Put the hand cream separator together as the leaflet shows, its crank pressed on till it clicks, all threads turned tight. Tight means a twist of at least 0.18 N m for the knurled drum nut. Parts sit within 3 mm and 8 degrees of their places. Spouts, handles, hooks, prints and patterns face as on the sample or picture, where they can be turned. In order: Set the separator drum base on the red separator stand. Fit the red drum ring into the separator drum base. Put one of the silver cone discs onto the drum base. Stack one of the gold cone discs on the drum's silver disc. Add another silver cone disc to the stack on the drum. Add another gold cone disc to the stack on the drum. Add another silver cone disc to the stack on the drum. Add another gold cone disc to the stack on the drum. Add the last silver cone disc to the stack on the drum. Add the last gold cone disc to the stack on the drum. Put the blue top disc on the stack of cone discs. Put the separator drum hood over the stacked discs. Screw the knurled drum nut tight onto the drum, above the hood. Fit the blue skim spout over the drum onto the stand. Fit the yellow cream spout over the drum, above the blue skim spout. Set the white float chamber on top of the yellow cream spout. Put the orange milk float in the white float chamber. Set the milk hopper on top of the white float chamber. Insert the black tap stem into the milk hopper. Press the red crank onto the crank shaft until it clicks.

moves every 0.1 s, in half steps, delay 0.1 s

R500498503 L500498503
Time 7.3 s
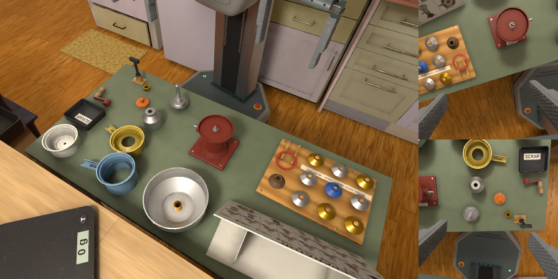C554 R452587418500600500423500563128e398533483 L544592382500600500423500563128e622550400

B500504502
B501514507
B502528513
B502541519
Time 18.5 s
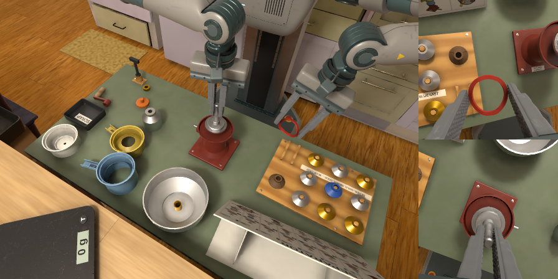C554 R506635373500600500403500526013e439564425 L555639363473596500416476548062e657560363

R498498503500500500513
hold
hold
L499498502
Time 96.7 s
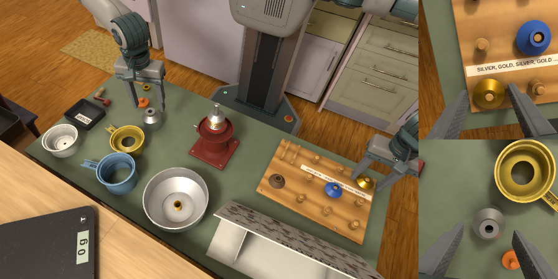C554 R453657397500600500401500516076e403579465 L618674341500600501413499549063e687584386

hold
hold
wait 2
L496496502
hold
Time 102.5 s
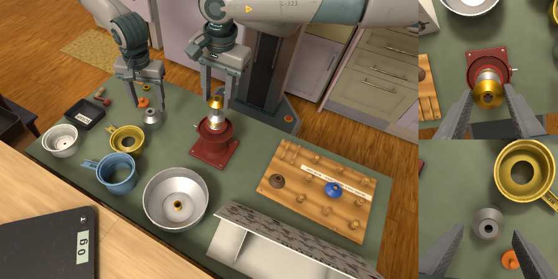C554 R453657397500600500401500516076e403579465 L506625373501600500413501549050e587544354

L502536501
L503540500
L502544501
L502544501
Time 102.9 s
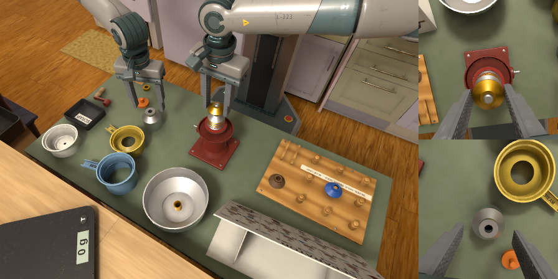C554 R453657397500600500401500516076e403579465 L506632373501600500413501549050e586547353

L502540501
L502524501
L503512502
hold
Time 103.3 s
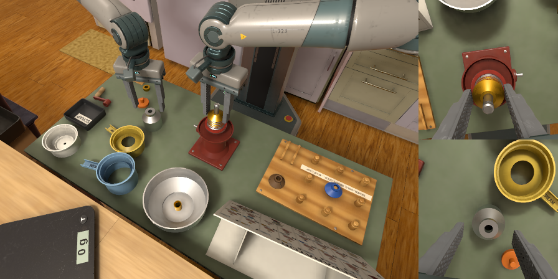C554 R453657397500600500401500516076e403579465 L506638373501600500413501549050e586551352

hold
L502500501
hold
L502500501500500500513
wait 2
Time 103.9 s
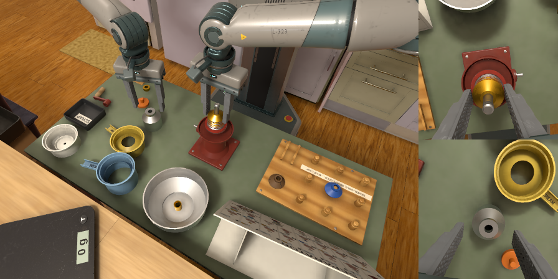C554 R453657397500600500401500516076e403579465 L506638373500600500413501549058e586551352

hold
L502486501
L502464501
L507432498e513464510
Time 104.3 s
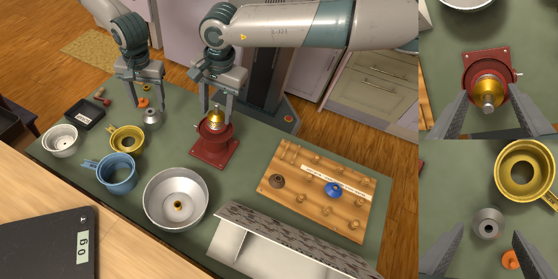C554 R453657397500600500401500516076e403579465 L506638373500600500413501549063e586551352

L516402495e528450513
L543404482e554452511
L580434467
L609480454
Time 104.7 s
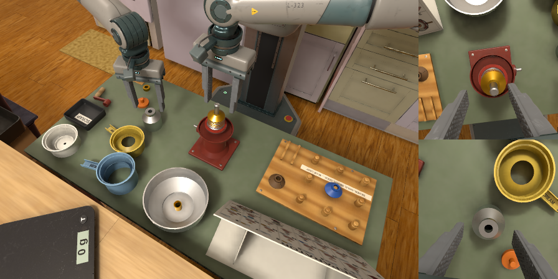C554 R453657397500600500401500516076e403578465 L509624371500600499413500549063e590544354

L624520448
L625548446
L621564448e619552491
L617572450e614554498
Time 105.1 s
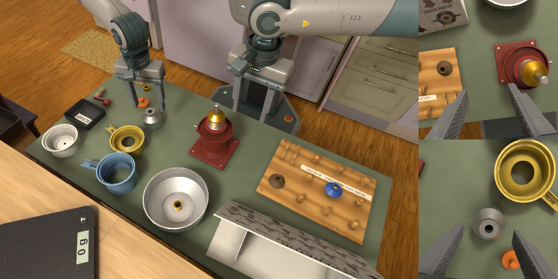C554 R453657397500600500401500516076e403579465 L529627362500600500413500549063e610547352

L616576452e609554504
L616580452e608560509
L613582452e605560513
L612580451e601560518
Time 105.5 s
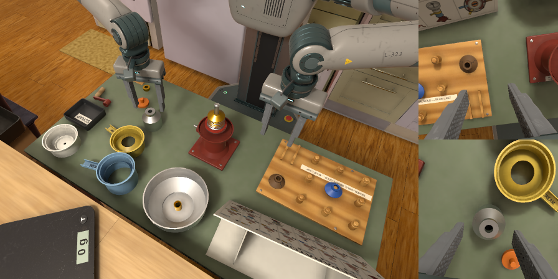C554 R453657397500600500401500516076e403579465 L546638355500600500413500549063e629556353

L613580452e599558524
L613578452e596556529
L616578452e592556534
L617574450e588550539
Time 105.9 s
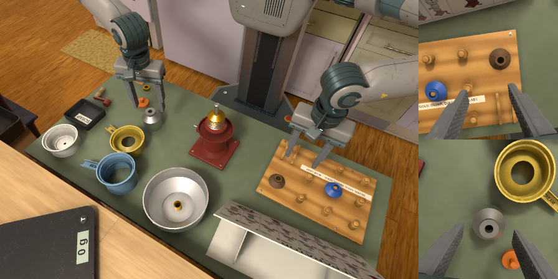C554 R453657397500600500401500516076e403578465 L566653346500600500413500549063e647566356

L620568450e583544542
L610560453
L596556459
L569554472
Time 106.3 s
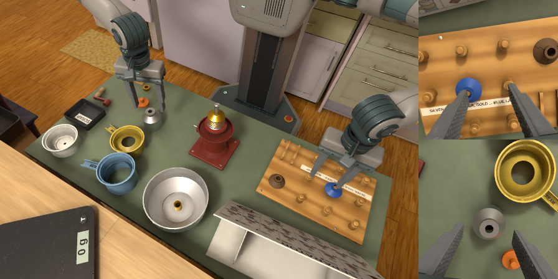C554 R453657397500600500401500516076e403579465 L585665337500600500413500549063e662573364

L539554484
L514544495
hold
hold
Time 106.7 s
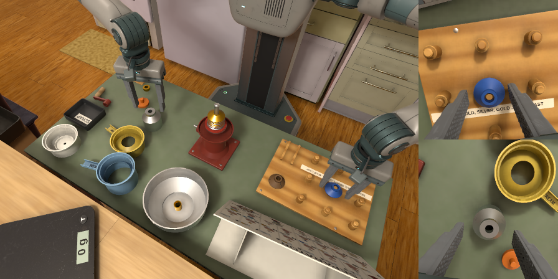C554 R453657397500600500401500516076e403579465 L592674334500600500413500549063e666578366

hold
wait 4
L497496500
hold
hold
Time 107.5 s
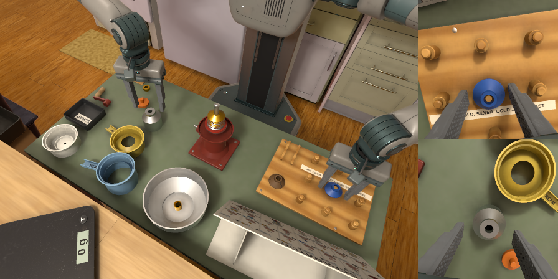C554 R453657397500600500401500516076e403579465 L592674334500600500413500549063e666578366

hold
L500498503
hold
L500498503500500500481
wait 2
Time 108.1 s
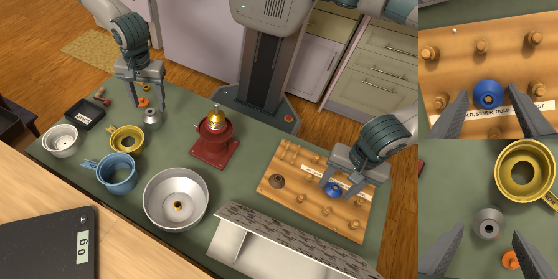C554 R453657397500600500401500516076e403579465 L592674334500600500413500549051e666578366

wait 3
L499474502
L496450505
L483416510e497470500
L466396519e485458494
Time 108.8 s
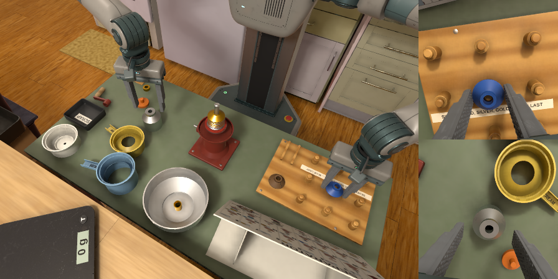C554 R453657397500600500401500516076e403579465 L592671334500600500413500549050e666578366

L442386527
L424388535
L408398543
L397406548
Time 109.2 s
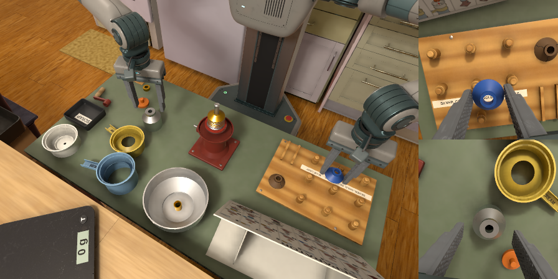C554 R453657397500600500401500516076e403579465 L584654338500600499413500549050e663571365

L390414553e410442460
L386420555e402442461
L384428555e394438465
L381434556e388442469
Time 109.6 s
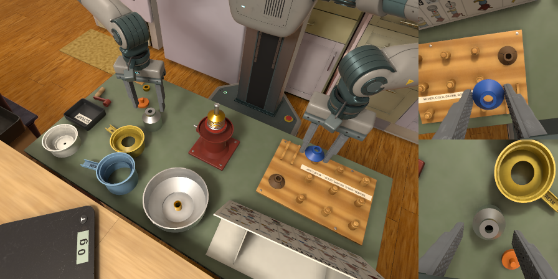C554 R453657397500600500401500516076e403578465 L567640345501600499413501549050e650561359

L378440556e380446473
L375444557e377450478
L374450558e370454483
L373458560e368456489
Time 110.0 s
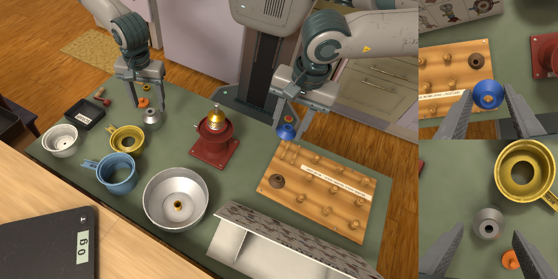C554 R453657397500600500401500516076e403579465 L547629354501600499413501549050e631552354

L370464560
L370474560
L374484558
L384496555
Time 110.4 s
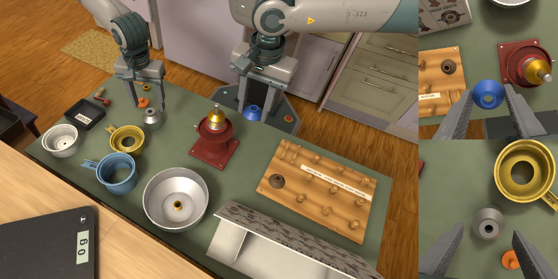C554 R453657397500600500401500516076e403578465 L525623364501600500413501549050e608544353

L405504547e396494509
L428510536
L459508522
hold
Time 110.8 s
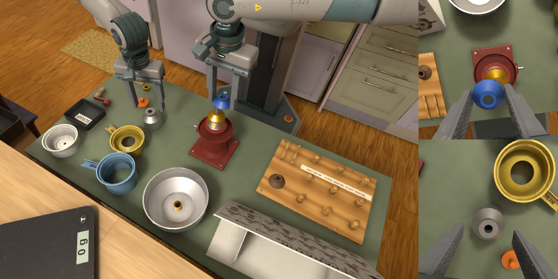C554 R453657397500600500401500516076e403578465 L508623372501600500413501549050e590543355

L496500502
hold
hold
hold
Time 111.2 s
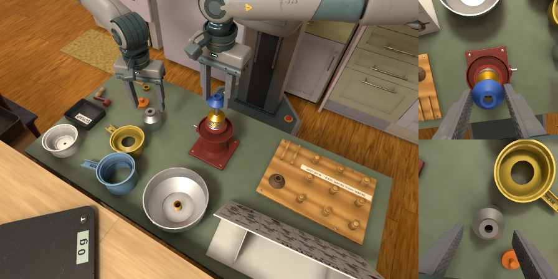C554 R453657397500600500401500516076e403578465 L506624373500600500413500549050e587543355

hold
hold
L504500501
hold
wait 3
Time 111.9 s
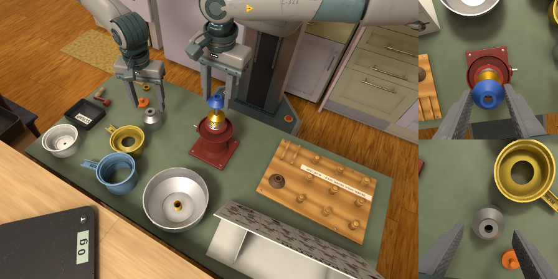C554 R453657397500600500401500516076e403578465 L506624373500600500413500549050e588543355

R502518501 L503512502
R502540501 L503526502
R502564501 L503534502
R502572501 L502536501
R502568501 L502538501
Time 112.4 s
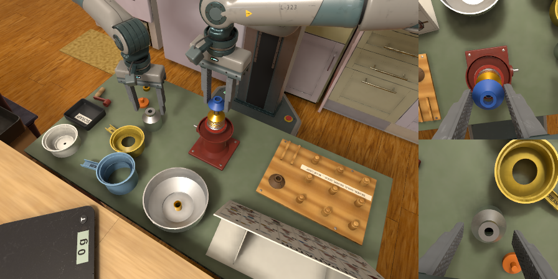C554 R453662397500600500401500516076e403582465 L506628373500600500413500549050e587545354

R502554501 L502540501
R503534502 L502540501
R502514501 L502536501
hold
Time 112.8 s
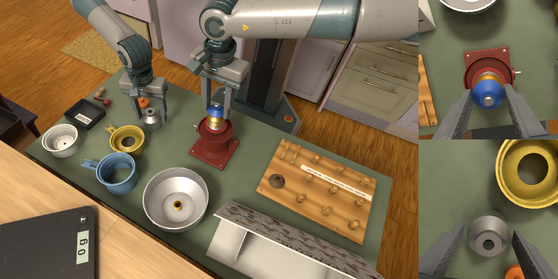C554 R453672397500600500401500516076e403587464 L506634373500600500413501549050e586549353

L502510501
R502498501
R502498501500500500479
hold
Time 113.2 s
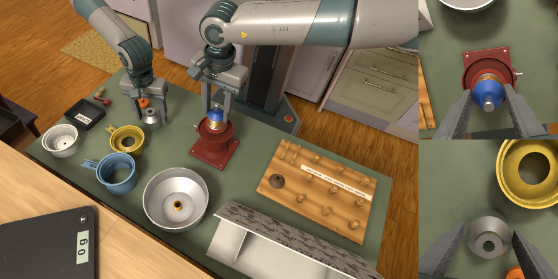C554 R453673397500600500401500516076e403588464 L506637373500600500413500549050e586550352

hold
hold
R502498501500500500494
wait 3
L502500501500500500513
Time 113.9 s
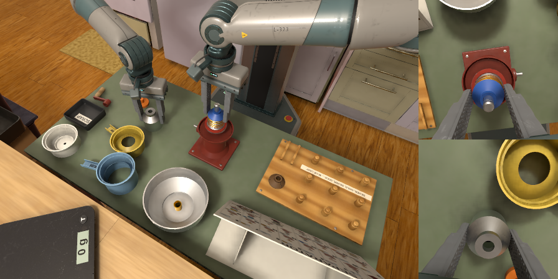C554 R453673397500600500401500516060e403588464 L506637373500600500413500549050e586550352

hold
hold
hold
R502488501
R504468501
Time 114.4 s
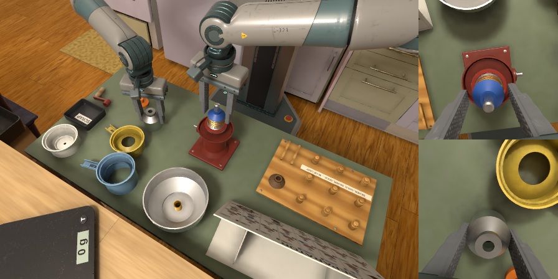C554 R453673397500600500401500516060e403588464 L506637373500600500413500549063e586551352

R514440495 L502486501
R528412489 L503468502e502480507
R546394479e520442463 L512442497
R559386474e528436453 L530418490
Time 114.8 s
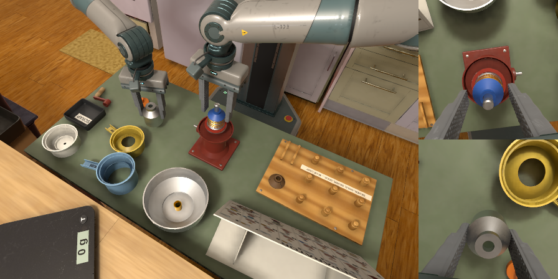C554 R455663396500600500401500516060e403584463 L506635373500600500413500549063e586550352

R570384470e536434445 L556410479
R577388467e546434439 L582418467
R582392467 L604438458
R586394465 L618456453
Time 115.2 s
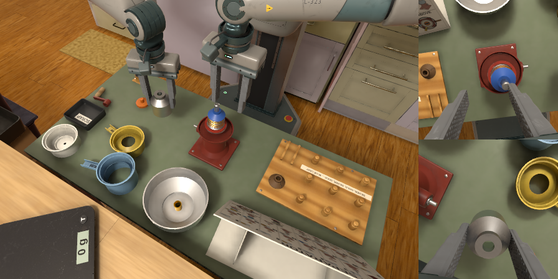C554 R464647392500600500401500516060e408573455 L513623370500600500413500549063e595542354

R590400463 L624472451
R593404459 L627484450e631518505
R596410459 L627492447e629522511
R601416458 L627500447e625528516
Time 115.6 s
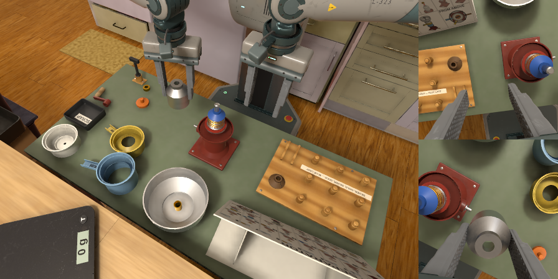C554 R479630385500600500401500516060e418563445 L533617362500600500413500549063e617544354

R604430458 L623504449e617534520
R604446455 L616506455e606536522
R592468461 L599504461e589532521
R573488470 L578502469e568526519
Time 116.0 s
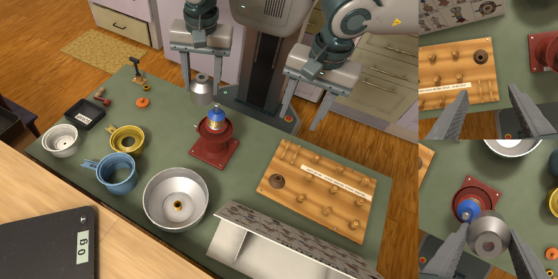C554 R496618378500600500401500516060e432555433 L553618353500600500413500549063e638548358

R549500482 L552500481
R524504491 L526498492
hold
R502500501
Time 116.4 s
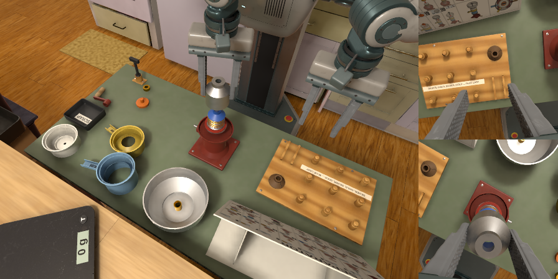C554 R506617373500600500401500516060e440554427 L564618348500600500413500549063e648552361

L500498503
hold
hold
hold
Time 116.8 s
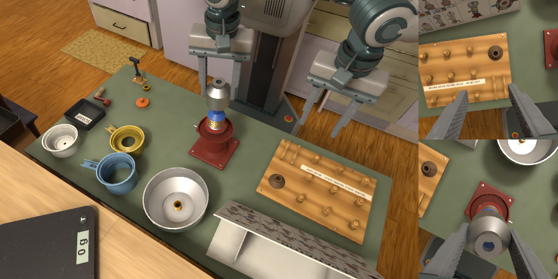C554 R506618373500600500401500516060e441554427 L564618348500600500413500549063e648552361

L498498503
R496498505
L496498505
L498496503
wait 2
